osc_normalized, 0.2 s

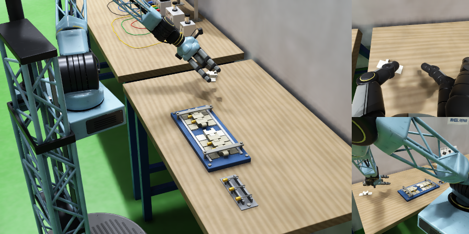R 728 162 114, 68 -29 -68, -39 -92 1, 57, tips 0 -41 176, 30 125 157, 0 39 178, -30 124 157. Base. Camera -426 -1474 1138, 43 72 -55, 85 -52 -2

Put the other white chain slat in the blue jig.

[0.156, 0.228, -0.071, -0.014, -0.017, -0.209, 0.25, 0.000, 0.000, 0.000, 0.000, 0.000, 0.000, 0.000, 0.000, 0.000, 0.000, 0.000, 0.000, 0.000, 0.000, 0.000]
